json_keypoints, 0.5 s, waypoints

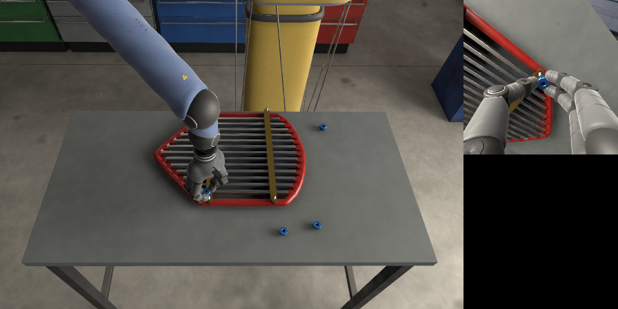R 719 -298 944, 1 -1 -100, 60 -80 1, 10, tips 0 -15 176, 15 17 177, -15 17 177. Base. Camera 1266 -231 1881, -59 1 -81, -1 100 1
{"arm": {"points": [718.2, -296.3, 1064.4, 710.0, -285.5, 944.2, 727.9, -309.5, 944.6], "thumb": [0.0, -15.3, 175.5], "index": [15.2, 17.2, 177.4], "middle": [-15.2, 17.1, 177.1]}, "base": [0.0, 0.0, 0.000]}

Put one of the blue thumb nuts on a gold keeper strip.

{"arm": {"points": [716.8, -292.6, 1062.0, 711.4, -285.7, 941.9, 723.4, -301.6, 942.1], "thumb": [0.0, 10.4, 162.6], "index": [15.2, -5.5, 167.4], "middle": [-15.2, -3.7, 168.1]}, "base": [0.0, 0.0, 0.001]}
